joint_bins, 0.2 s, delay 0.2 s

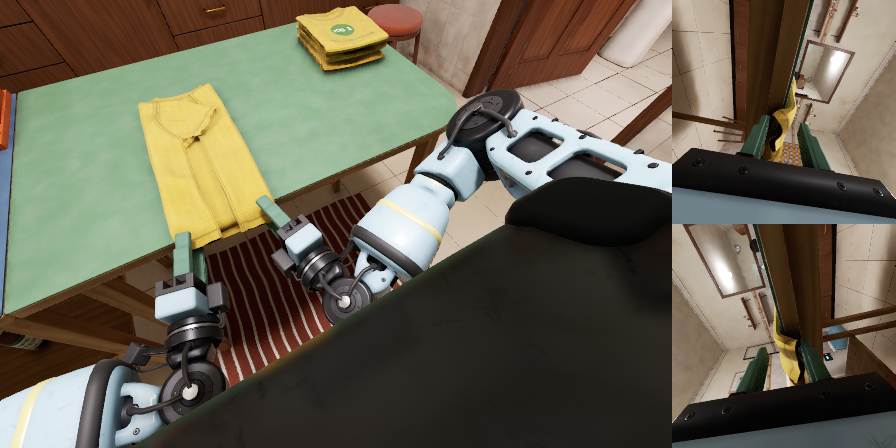R joints 103 28 -121 126 -36 -98 20, 488 -68 3, 98 20 -1, -1 0 -100, 44. L joints 95 31 -113 126 -42 -93 13, 487 64 3, 98 -21 0, 0 0 100, 40. Torso joints 329. Base. Head -30 58. Camera 199 -34 394, 46 -27 -85, -50 -87 0

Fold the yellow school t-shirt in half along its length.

128 128 128 128 128 128 128 83 128 128 128 128 128 128 128 74 128 128 128 128 128 128
